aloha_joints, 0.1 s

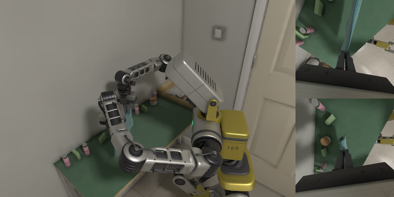R joints 125 21 -107 81 -57 92 -32, 461 -79 197, 0 0 -100, -100 3 0, 5. L joints 112 25 -88 81 108 -104 -33, 467 101 196, 0 0 -100, -100 3 0, 5. Torso joints 232. Base. Camera 128 778 886, 20 -81 -56, -98 -20 -6
[1.948, 0.436, -1.528, 1.420, 1.888, -1.818, -0.571, 0.04, 2.182, 0.359, -1.866, 1.418, -1.003, 1.604, -0.555, 0.04, 0.232, 0.000, 0.000, 0.000]

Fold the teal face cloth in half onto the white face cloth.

[1.951, 0.423, -1.525, 1.433, 1.895, -1.814, -0.518, 0.04, 2.182, 0.386, -1.863, 1.438, -1.010, 1.608, -0.586, 0.03, 0.232, 0.000, 0.000, 0.000]
